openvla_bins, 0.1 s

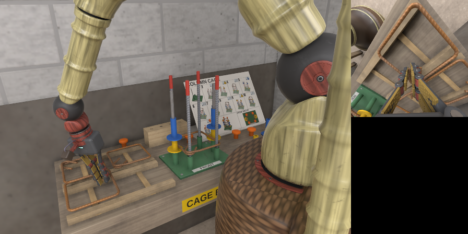R -247 205 821, 21 85 49, -94 4 33, 7. Base. Camera 518, -5 -94 -35

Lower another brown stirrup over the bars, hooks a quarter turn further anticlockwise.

130 116 125 127 131 129 0 128 128 128
